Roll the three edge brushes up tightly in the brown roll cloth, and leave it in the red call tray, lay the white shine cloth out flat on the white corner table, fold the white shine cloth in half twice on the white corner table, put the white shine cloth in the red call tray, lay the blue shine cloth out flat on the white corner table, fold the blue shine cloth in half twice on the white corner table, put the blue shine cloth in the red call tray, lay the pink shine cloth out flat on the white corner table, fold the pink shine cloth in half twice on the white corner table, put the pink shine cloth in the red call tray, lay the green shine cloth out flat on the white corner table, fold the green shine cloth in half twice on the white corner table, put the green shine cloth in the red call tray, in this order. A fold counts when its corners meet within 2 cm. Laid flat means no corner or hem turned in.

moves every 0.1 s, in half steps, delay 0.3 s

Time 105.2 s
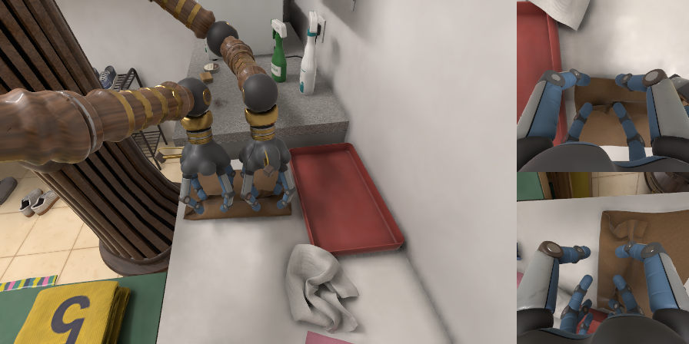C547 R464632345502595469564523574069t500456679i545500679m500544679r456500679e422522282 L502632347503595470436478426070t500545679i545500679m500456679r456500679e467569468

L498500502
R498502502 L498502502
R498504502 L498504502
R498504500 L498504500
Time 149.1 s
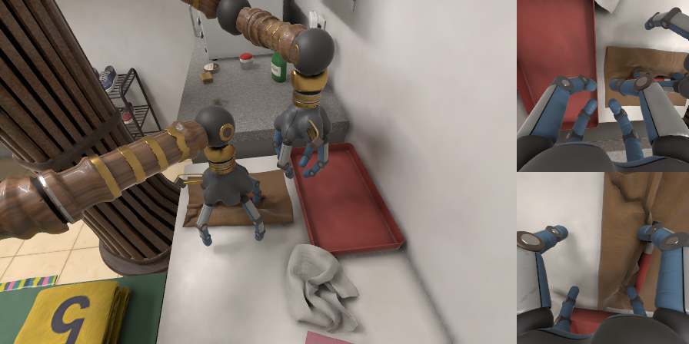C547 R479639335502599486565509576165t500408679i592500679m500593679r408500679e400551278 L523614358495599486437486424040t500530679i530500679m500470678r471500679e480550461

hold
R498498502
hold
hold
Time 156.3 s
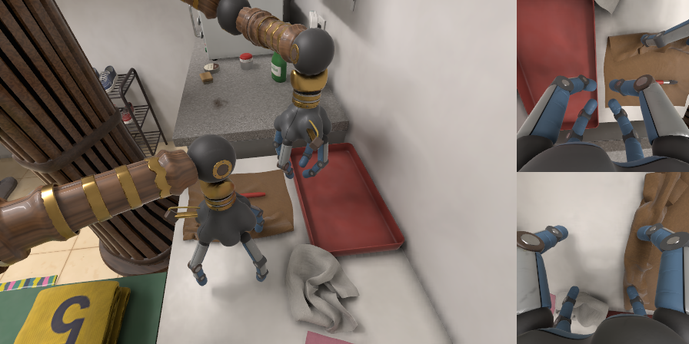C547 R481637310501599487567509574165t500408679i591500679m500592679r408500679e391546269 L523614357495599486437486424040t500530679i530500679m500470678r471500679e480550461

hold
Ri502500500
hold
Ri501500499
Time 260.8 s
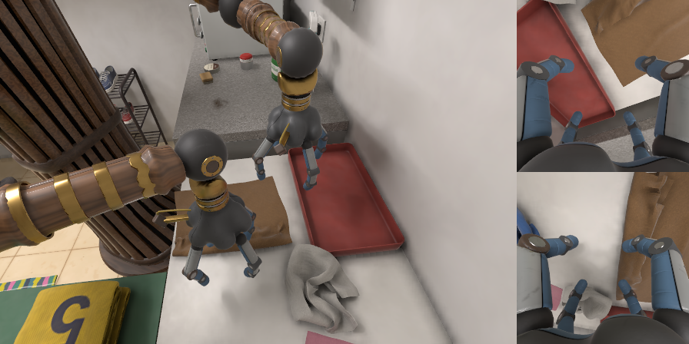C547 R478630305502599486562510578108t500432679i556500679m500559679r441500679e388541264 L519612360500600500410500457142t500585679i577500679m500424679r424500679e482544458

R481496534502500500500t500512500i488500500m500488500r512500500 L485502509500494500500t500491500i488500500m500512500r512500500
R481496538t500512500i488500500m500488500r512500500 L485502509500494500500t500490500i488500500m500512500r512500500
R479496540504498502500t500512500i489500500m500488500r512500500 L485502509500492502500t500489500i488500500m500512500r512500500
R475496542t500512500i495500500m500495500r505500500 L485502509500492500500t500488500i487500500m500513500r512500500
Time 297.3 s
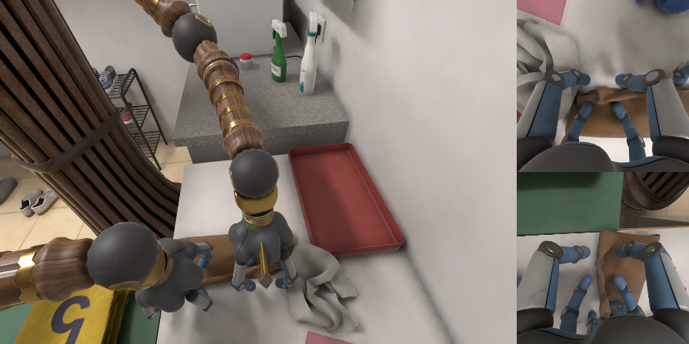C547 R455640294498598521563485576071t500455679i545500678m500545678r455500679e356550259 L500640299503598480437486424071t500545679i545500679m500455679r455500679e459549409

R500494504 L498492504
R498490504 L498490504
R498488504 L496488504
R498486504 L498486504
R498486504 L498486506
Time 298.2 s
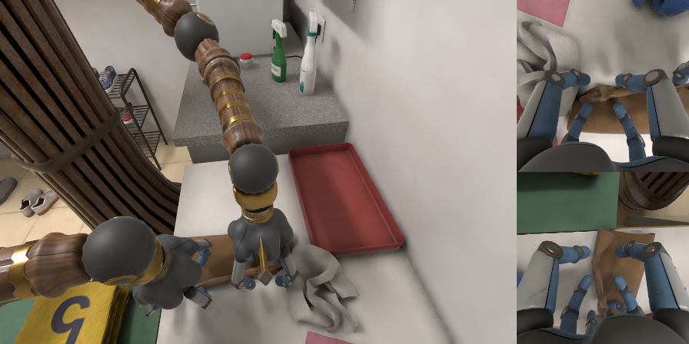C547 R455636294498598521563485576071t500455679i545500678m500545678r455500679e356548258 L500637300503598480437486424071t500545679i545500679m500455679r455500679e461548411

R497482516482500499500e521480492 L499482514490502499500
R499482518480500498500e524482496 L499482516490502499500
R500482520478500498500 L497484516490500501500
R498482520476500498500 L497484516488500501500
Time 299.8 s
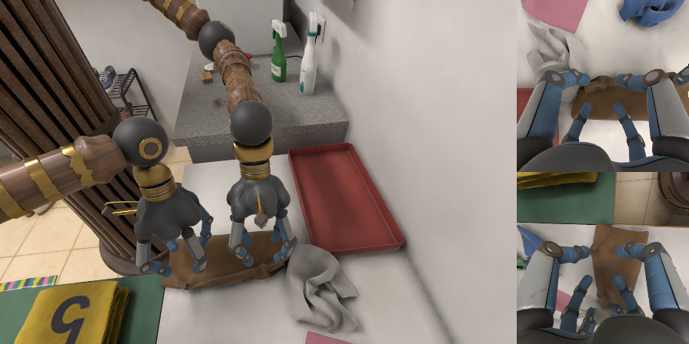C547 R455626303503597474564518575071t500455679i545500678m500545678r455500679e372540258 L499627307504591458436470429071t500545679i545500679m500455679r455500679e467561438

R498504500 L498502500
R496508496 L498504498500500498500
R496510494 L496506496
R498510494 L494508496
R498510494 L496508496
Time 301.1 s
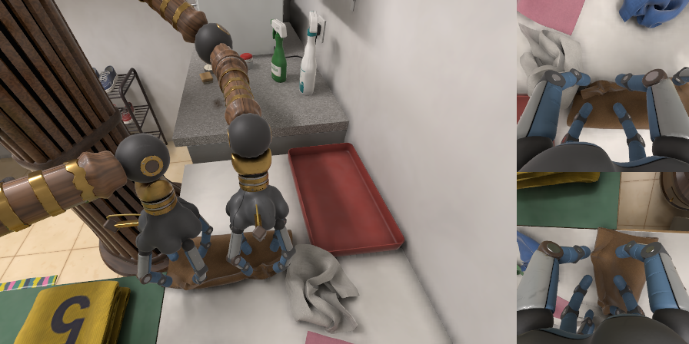C547 R454633299503597474563518575071t500455679i545500678m500545678r455500679e370542258 L499632304504591458436470429071t500545679i545500679m500455679r455500679e465561434

R498508498 L500510498
R498508498 L498508498
R500510496 L498508496
R500510494 L500510494
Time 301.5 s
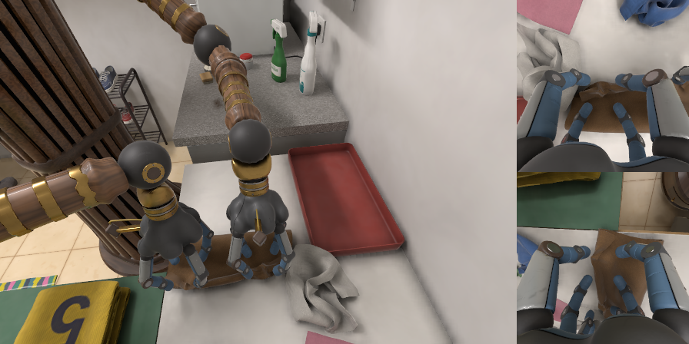C547 R454636298503597474564518575071t500455679i545500678m500545678r455500679e369543258 L499635303504591458436470429071t500545679i545500679m500455679r455500679e464562432

R499508492 L501508492
R499508490 L501506490
R499506490 L499506488
R501504488 L499504488e498486476
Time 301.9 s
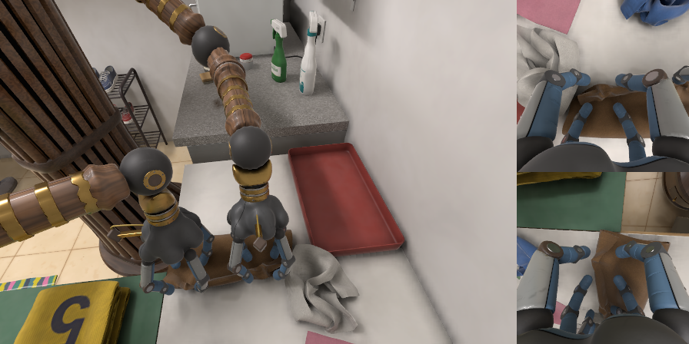C547 R454638296503597474563518575071t500455679i545500678m500545678r455500679e369544258 L499637301504591458436470429071t500545679i545500679m500455679r455500679e463561430

R501500486 L499500490e500484478
R501498484 L499496488
R501498482 L501496486
R500498480 L501498484498502498500
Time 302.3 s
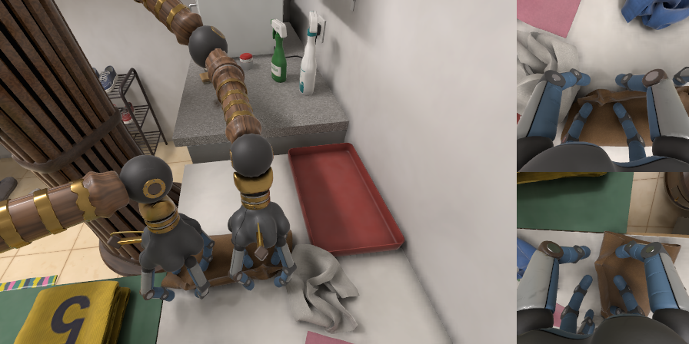C547 R455640293503597474563518575071t500455679i545500678m500545678r455500679e368544258 L499639298504591458436470429071t500545679i545500679m500455679r455500679e463559426

R500498476 L499498484
R502498476e502488496 L501498484
R502498476 L501496482498498500500
R502498476 L499498482
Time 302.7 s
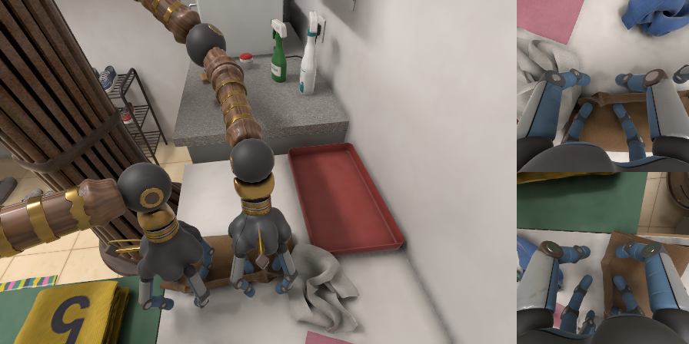C547 R455640289503597474563518575071t500455679i545500678m500545678r455500679e366543257 L499639294504590457435470430071t500545679i545500679m500455679r455500679e462558421

R502498476 L501498482498500498500
R500498476 L501496482
R500498478 L501498486498500500500
R500498480 L499498488496500500500
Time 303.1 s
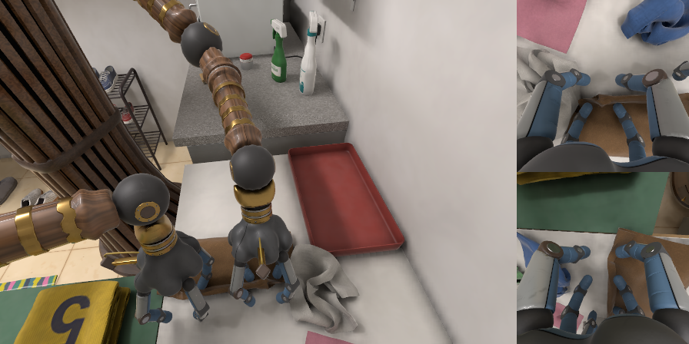C547 R456640283503597474563518575071t500455679i545500678m500545678r455500679e365540256 L500639290504590457436469430070t500545679i545500679m500455679r455500679e460555416

R501498484 L499496490
R501498488 L497496492
R499498492 L498496496
R500496494 L500496500
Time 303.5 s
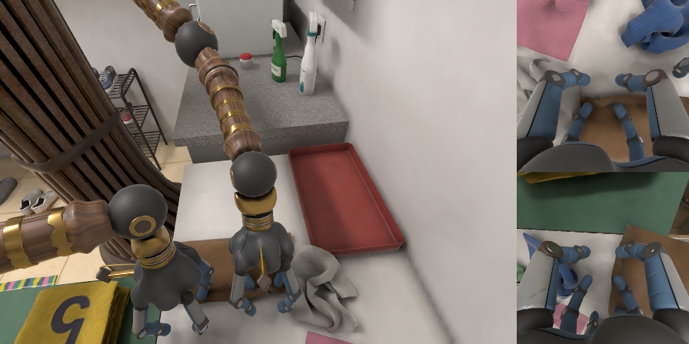C547 R456640277503597474563518575071t500455679i545500678m500545678r455500679e364540255 L500639286505589455436468430070t500545679i545500679m500455679r455500679e458553412

R500492498 L500492502
R500488502 L498486506
R502482504 L497478508
R504476506 L499470510
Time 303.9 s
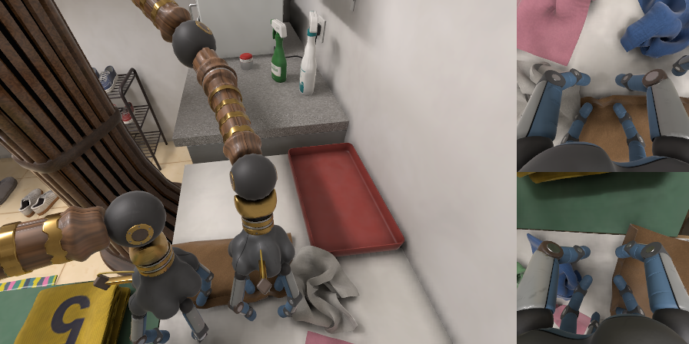C547 R457640275503597474563518575071t500455679i545500678m500545678r455500679e363539255 L500639284505589455436468430070t500545679i545500679m500455679r455500679e458553411

R504472506 L499464510
R502470504500500502500 L497462512
R502470504 L499464512e515490511
R504472504 L499468510e512488505
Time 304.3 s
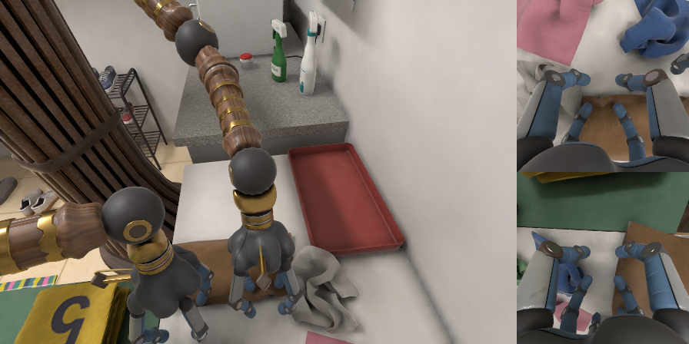C547 R458636276503597474563518575071t500455679i545500678m500545678r455500679e364537254 L501634285505589455436468430070t500545679i545500679m500455679r455500679e460553414

R502478502 L499472508e508490501
R500484502 L496480506
R498490502 L498490506
hold
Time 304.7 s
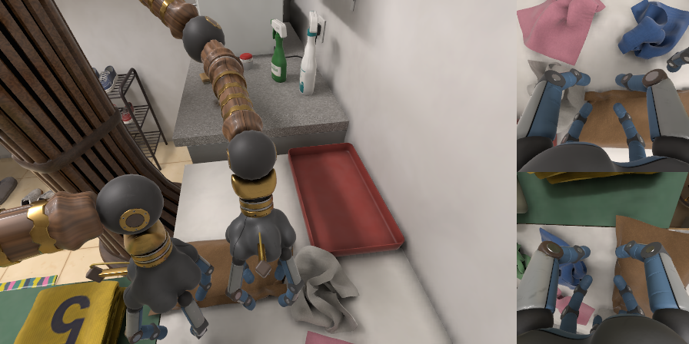C547 R459630276502597475563518575071t500455679i545500678m500545678r455500679e365535253 L501627287505589455436468430070t500545679i545500679m500455679r455500679e464552418

hold
R499498508 L495502508
R499498512 L491508515498500500500
R497498514 L490514521
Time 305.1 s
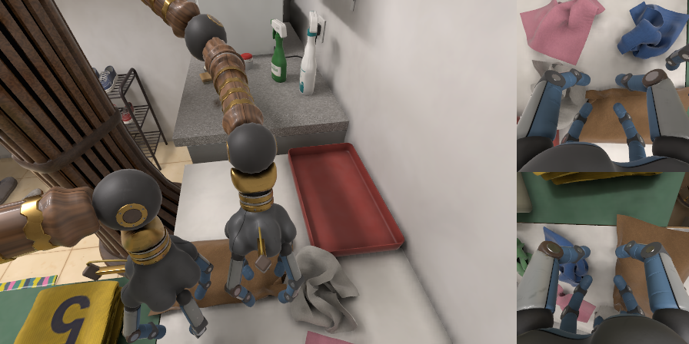C547 R458629276502597475563518575071t500455679i545500678m500545678r455500679e365534253 L501625287505589455436468430070t500545679i545500679m500455679r455500679e464552419

R497498518502500500500e506498502 L488516525498500500500
R496498520 L486518525
R496498520502500500500 L486522523498500500500
R496500522504500500500 L489520519
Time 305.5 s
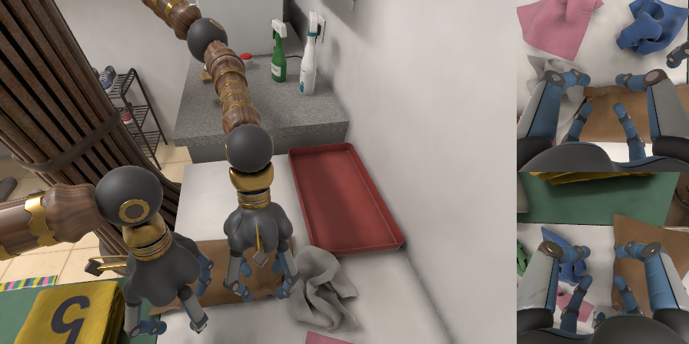C547 R458629279502597475563518575071t500455679i545500678m500545678r455500679e365534253 L499628291505589454436467431070t500545679i545500679m500455679r455500679e464556423

R496498522 L493518513
R494498525502500500500 L496518506
R494498527502500500500 L498518502
R494498527504500500500 L498516500
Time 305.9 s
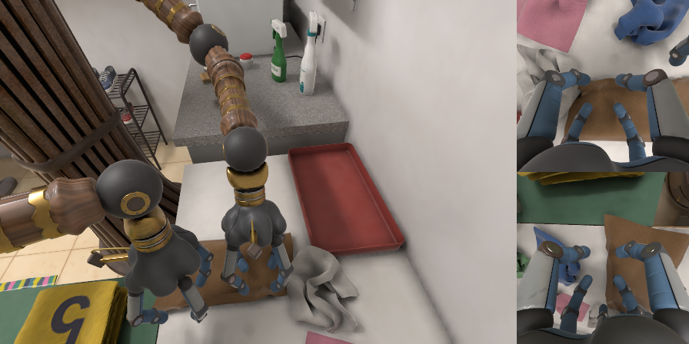C547 R457629283502597477563516576071t500455679i545500678m500545678r455500679e365535254 L497633294505588453436467431070t500545679i545500679m500455679r455500679e463560427

R496498524 L498516498
R496498524502500502500 L500512496
R496498524502500502500 L500506496
R496498522502500500500 L500502494
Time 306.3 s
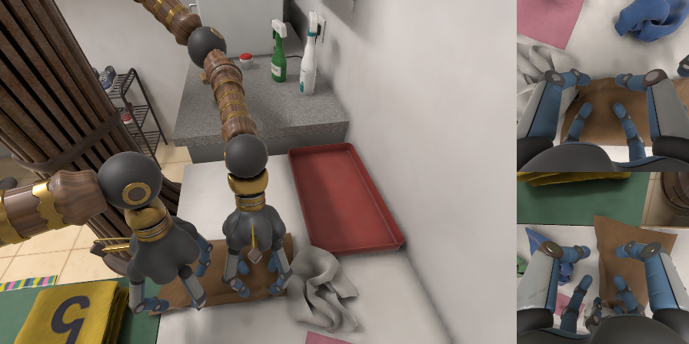C547 R457629288502598479564514576071t500455679i545500678m500545678r455500679e365537255 L497637294504588453436467431070t500545679i545500679m500455679r455500679e461561426

R496498520502500500500 L497500492
R495498518502500500500 L499498490
R497498516502500500500 L501496488498500500500
R497498512 L501496484
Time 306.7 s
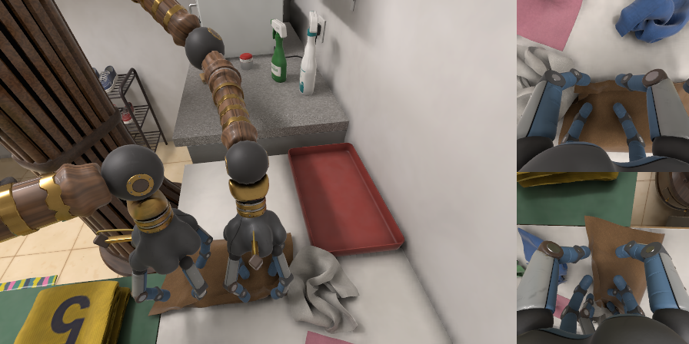C547 R456629293502598481563514576071t500455679i545500678m500545678r455500679e366538255 L497639292504588453436467431070t500545679i545500679m500455679r455500679e460560423

R497498510502500500500 L501498482498500498500
L500496480496498498500
L498496480
L501498482498500498500
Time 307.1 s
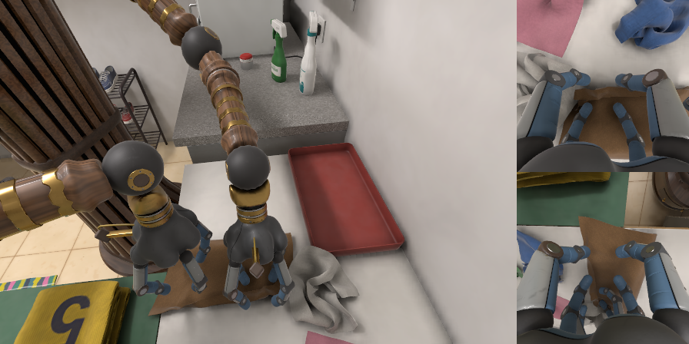C547 R455629295502598482563513576071t500455679i545500678m500545678r455500679e366539256 L497639288504588453436466431070t500545679i545500679m500455679r455500679e459558419

L500496480
L501496482496500500500
L501496482
L501498484498500498500
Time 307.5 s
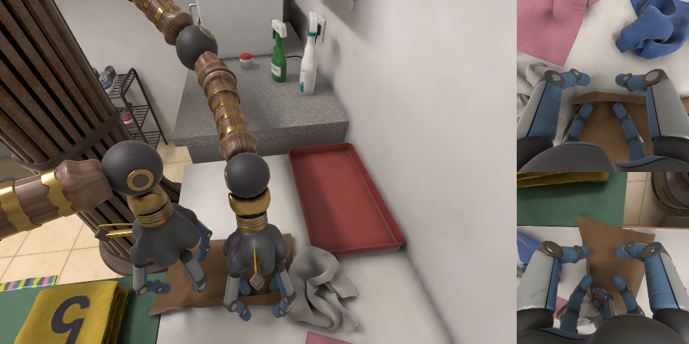C547 R455629295502598483563512576071t500455679i545500678m500545678r455500679e366539256 L498639283505587451436465432071t500545679i545500679m500455679r455500679e457556413

L499496484498500498500
L499498490
L499496492498500500500
L500496496
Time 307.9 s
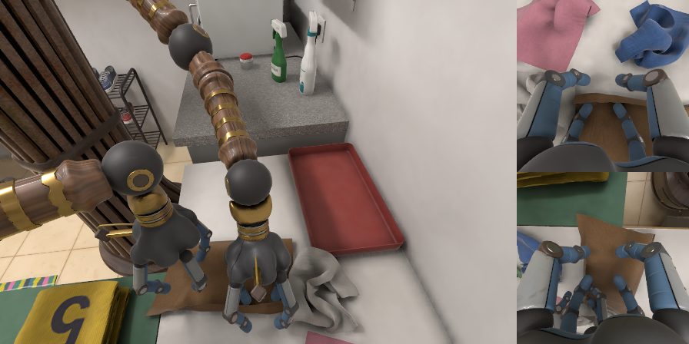C547 R455629295502598483563512576071t500455679i545500678m500545678r455500679e366539256 L498639278505586450436464432071t500545679i545500679m500455679r455500679e455553408

L498494498
L496490502
L498482506e508492501
L501474510e515490507
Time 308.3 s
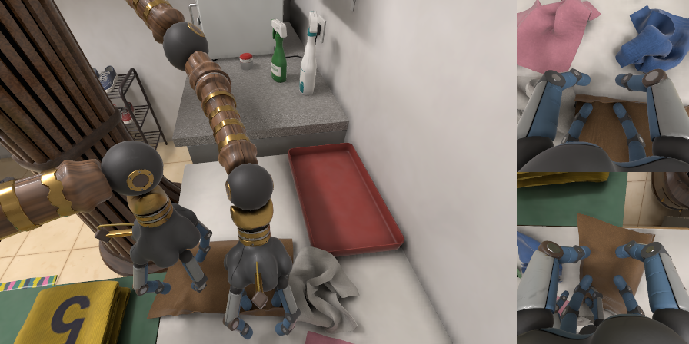C547 R455629295502598483563512576071t500455679i545500678m500545678r455500679e366539256 L499639276505586449436463433071t500545679i545500679m500455679r455500679e454552405

L501466512
L501462512502500500500
L501464512
L499468508
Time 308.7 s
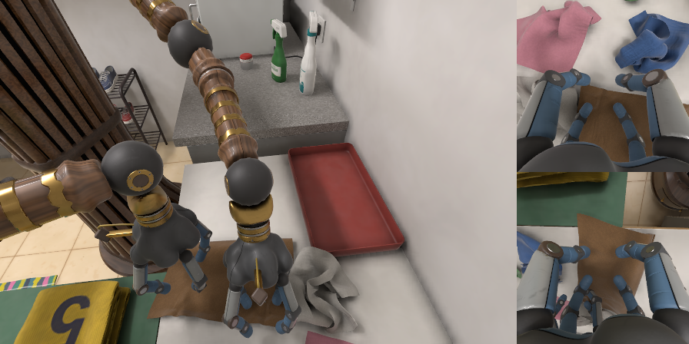C547 R455629295502598483563512576071t500455679i545500678m500545678r455500679e366539256 L499634277505586449436464433071t500545679i545500679m500455679r455500679e457551409

L499478508
L500486506
hold
hold
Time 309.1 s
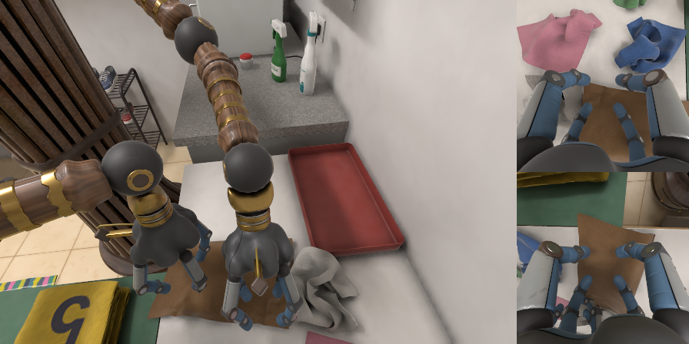C547 R455629295502598483563512576071t500455679i545500678m500545678r455500679e366539256 L499627278505586450436464432071t500545679i545500679m500455679r455500679e460551412

hold
R500498504t500494500i506500500m500506500r494500500 L501496512502500500500t500494500i494500500m500506500r506500500
Rt500488500i512500500m500511500r488500500 L504494524504502500500t500489500i488500500m500512500r511500500
Rt500484500i517500500m500516500r484500500 L506492530504504500500t500488500i487500500m500512500r512500500
R500498506t500483500i518500500m500518500r482500500 L509490535504502500500t500488500i487500500m500513500r513500500
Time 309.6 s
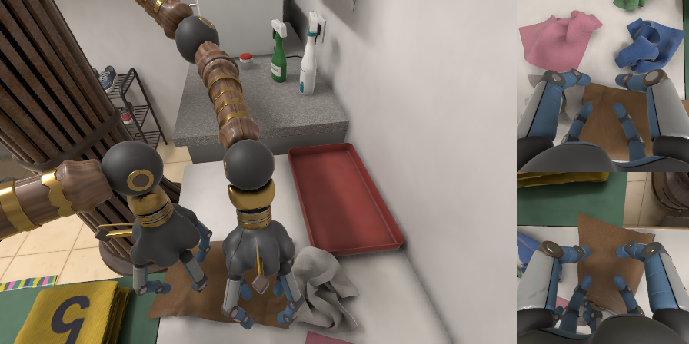C547 R455629295502598483563512576071t500455679i545500678m500545678r455500679e366539256 L500627279505586450436464432070t500545679i545500679m500455679r455500679e460551412

Rt500483500i518500500m500519500r482500500 L509490539506502500500t500497500i497500499m500502499r503500499
R500498506t500482500i518500500m500519500r481500500 L511490543508504499500t500494497i490500496m500510496r510500496e515492517
Rt500482500i519500500m500519500r481500500 L512488545508504499500t500498500i497500500m500503500r503500500e518490519
R500498506t500482500i519500500m500518500r481500500 L514488549508504501500t500496501i497500501m500503501r503500501e516494521
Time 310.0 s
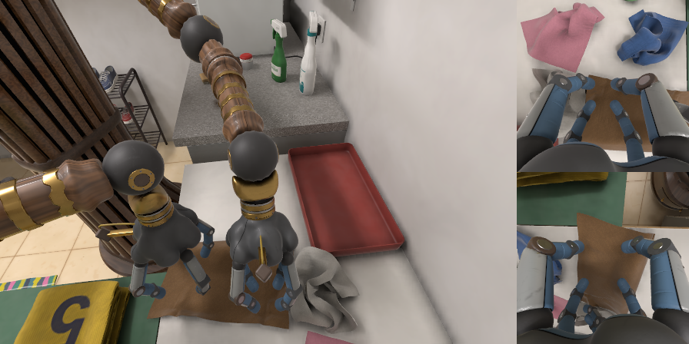C547 R456629296502598483563512576108t500436679i563500679m500563679r437500679e367539256 L502626285505588453435467432042t500530679i531500679m500469679r469500679e463552418

R500498506t500486500i515500500m500515500r485500500 L514488553508506501500i499500502m500501502r501500502e516496523
R502498506m500509500 L514488555508506499500t500497499i495500498m500505498r505500498e518494527
R502496504 L517486559510504499500t500489494i483500492m500517492r516500492
R502498504 L519486561510506501500t500499500i499500500m500501500r501500500
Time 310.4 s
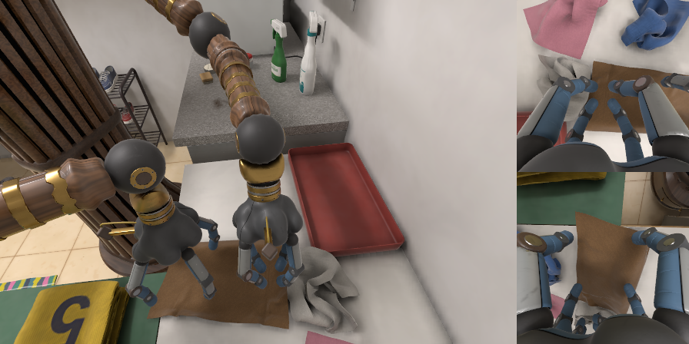C547 R456629297502598483563512576153t500413679i586500679m500586679r414500679e367540256 L505624295504591458432471432035t500527679i527500679m500473679r473500679e468552425

R504498504 L519486561510506501500i504500502
R506498506 L517486561510506499500
R509498507 L519486563512506499500
R511498507 L519486565512506501500e518486525
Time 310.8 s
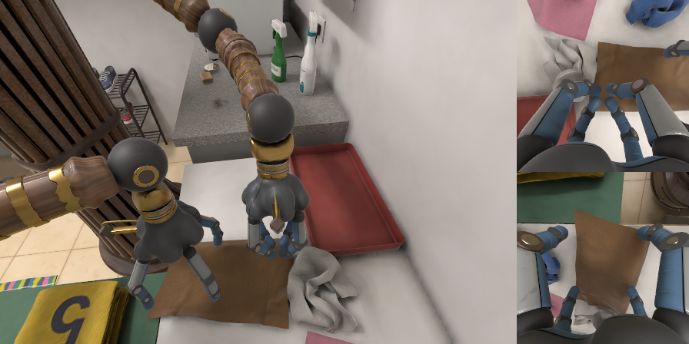C547 R457629297502598483563512576165t500408679i592500679m500592679r408500679e368540256 L509621308502593464429476434021t500521677i519500676m500481676r481500676e472552433

R510498505 L519486565510506501500e518486527
R512498505 L519486563510504499500e516488527
R513498507502500500500 L519486561510504499500
R513498507 L519486563512506499500
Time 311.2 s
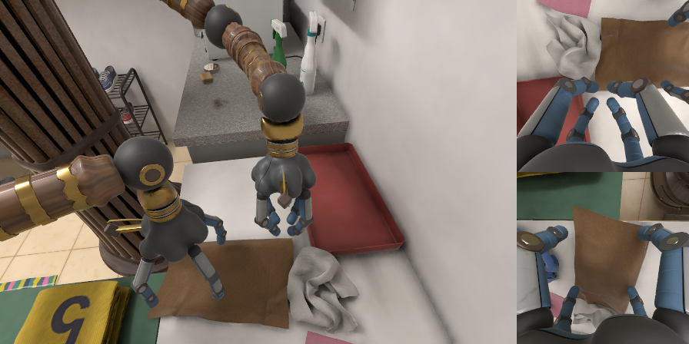C547 R459629298502598483563512576165t500408679i592500679m500592679r408500679e371540257 L513619322502596471426481435030t500525679i524500678m500476679r476500678e475551442

R514498505e520494504 L517486561512506501500
R514498505 L517486557510504501500
R514496505 L516488555508504499500
R515496507502500500500 L514488553508506499500e512486519
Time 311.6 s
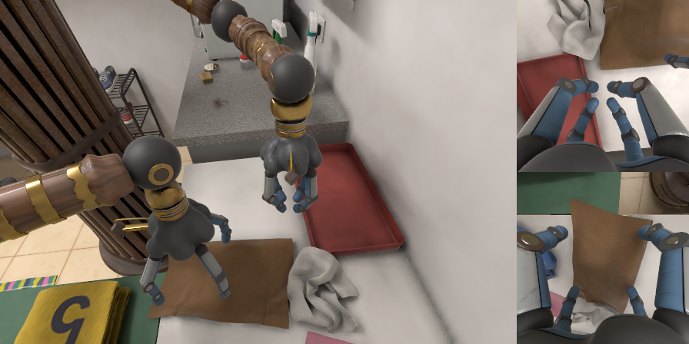C547 R462629299502599484563512576165t500408679i592500679m500592679r408500679e374540258 L517616335502598478424487437030t500525679i525500678m500475679r476500678e478549449

R515498507 L514488551510504499500e511484517
R515498507 L514488547508504499500e511486513
R514498505 L511490541506504502500
R514498505 L511492539506504502500
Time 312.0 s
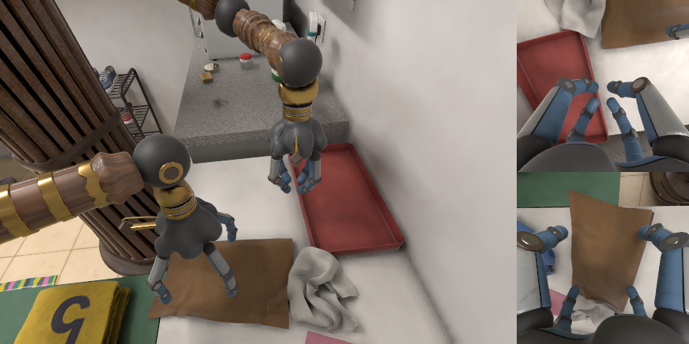C547 R466629300501599485563511577165t500408679i592500679m500592679r408500679e377539259 L521614347501599484421491439030t500525679i525500678m500475679r476500678e480547456

R512498505502498500500 L509494533506502500500
R512498505 L506492530506502500500
R510498503 L506494524504502500500
R508498505 L503496518
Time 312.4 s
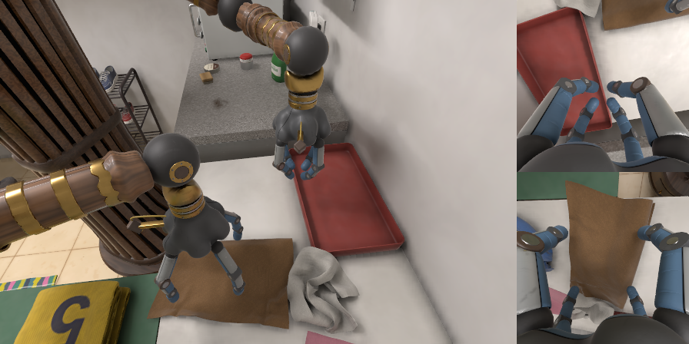C547 R470629300501599485563511577165t500408679i592500679m500592679r408500679e380540260 L524612356501599489420494441030t500525679i525500678m500475679r476500678e481546460

R508498505 L501496512502500500500
R506498506
R504498504
R504498502
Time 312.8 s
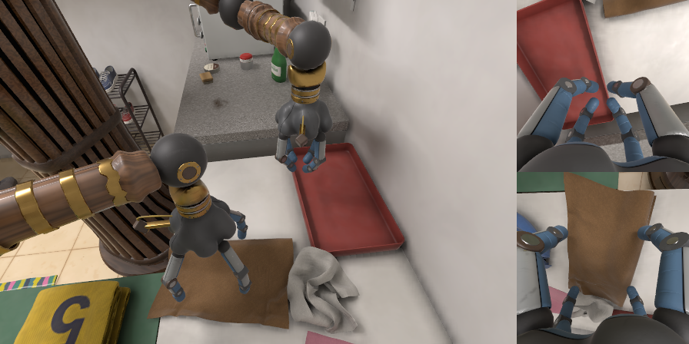C547 R472629301501599486563510577165t500408679i592500679m500592679r408500679e382540261 L525611360501600491419495441030t500525679i525500678m500475679r476500678e482546462

hold
hold
hold
R500500498500502500500
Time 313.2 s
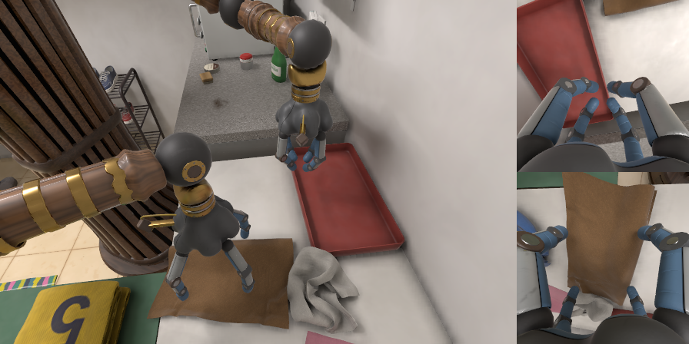C547 R474629301501599486563510577165t500408679i592500679m500592679r408500679e383540261 L525611360501600492419496441030t500525679i525500678m500475679r476500678e482546462

R504502494
R507502489500502500500
R511502487500504500500
R511504485500504500500
R511506485500504498500
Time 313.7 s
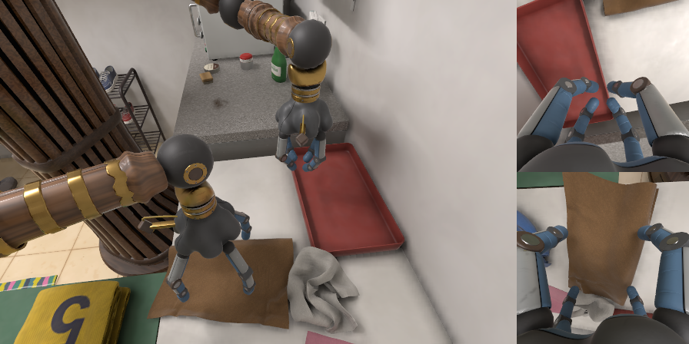C547 R474630300501599486564510577165t500408679i592500679m500592679r408500679e383540262 L525611360501600492419496441030t500525679i525500678m500475679r476500678e482546462

R511506483500504498500
R509506485500504500500
R507506491
R504506496
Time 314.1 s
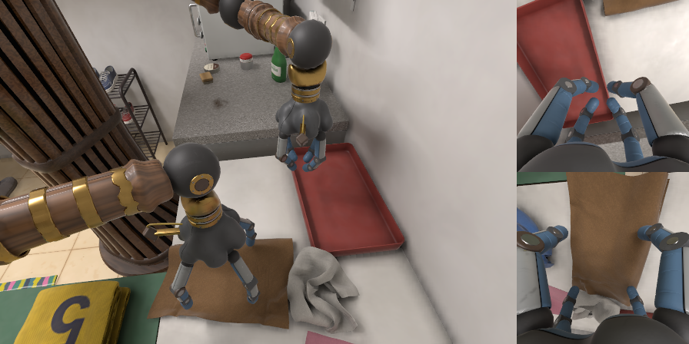C547 R477631296501599486566510574165t500408679i592500679m500592679r408500679e384541262 L525611360501600492419496441030t500525679i525500678m500475679r476500678e482546462

R502506500
R498506502
R498506502
R498508502
